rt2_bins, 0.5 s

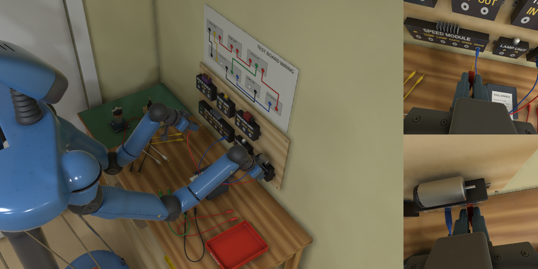R 771 -225 142, 56 0 -83, 0 -100 0, 11. L 636 66 253, 72 1 -69, 1 -100 0, 10. Base. Camera -55 -1070 1437, 40 62 -68, 84 -54 0

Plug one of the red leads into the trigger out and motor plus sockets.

0 124 128 128 128 128 128 254 128 128 128 128 128 128 255 128 128 128
